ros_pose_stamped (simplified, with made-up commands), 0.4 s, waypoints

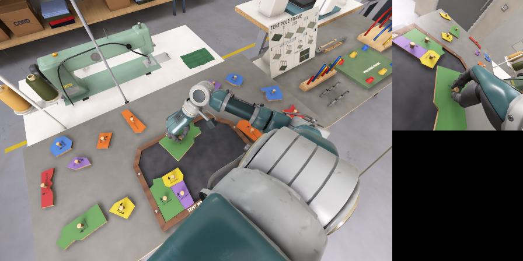R 382 -235 84, 1 -1 -100, 31 95 -1, 4, tips 15 34 124, 24 54 126, 6 53 124, -10 43 56, -22 42 51. Base. Head -44 59. Camera 100 -53 697, 37 -35 -86, -70 -72 0
pose: {position: {x: 0.3820, y: -0.2349, z: 0.0843}, orientation: {x: 0.155, y: 0.988, z: -0.005, w: 0.006}}
gripper: {position: 0.0040}
thumb: {thumb_x: 0.0147, thumb_y: 0.0344, thumb_z: 0.1240}
index: {index_x: 0.0241, index_y: 0.0538, index_z: 0.1257}
middle: {middle_x: 0.0062, middle_y: 0.0529, middle_z: 0.1242}
ring: {ring_x: -0.0101, ring_y: 0.0427, ring_z: 0.0557}
little: {little_x: -0.0219, little_y: 0.0418, little_z: 0.0510}
base: {forward: 0.0000, left: 0.0000, turn_left: 0.000}
head: {pan: -0.773, tilt: 1.034}

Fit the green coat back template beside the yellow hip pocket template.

pose: {position: {x: 0.2933, y: -0.2076, z: 0.0833}, orientation: {x: -0.218, y: 0.976, z: -0.003, w: 0.001}}
gripper: {position: 0.0000}
thumb: {thumb_x: 0.0166, thumb_y: 0.0438, thumb_z: 0.1215}
index: {index_x: 0.0221, index_y: 0.0466, index_z: 0.1232}
middle: {middle_x: 0.0060, middle_y: 0.0500, middle_z: 0.1225}
ring: {ring_x: -0.0106, ring_y: 0.0423, ring_z: 0.0559}
little: {little_x: -0.0212, little_y: 0.0410, little_z: 0.0518}
base: {forward: -0.0001, left: -0.0001, turn_left: 0.000}
